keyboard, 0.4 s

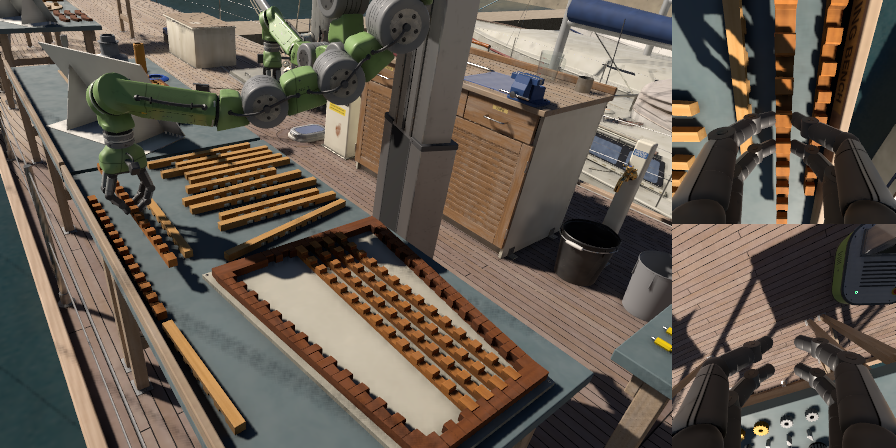R -207 548 1836, 0 100 0, 28 0 -96, 23, tips 18 -19 146, 18 19 146, -18 19 146, -18 -19 146. L -431 574 963, 0 100 0, -80 0 -60, 11, tips 18 13 146, 18 -14 146, -18 -14 146, -18 13 146. Base. Camera 633, 4 52 85, 100 -7 0

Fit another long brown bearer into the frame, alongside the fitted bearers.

R> x1 L> d10 r2 s8 x11
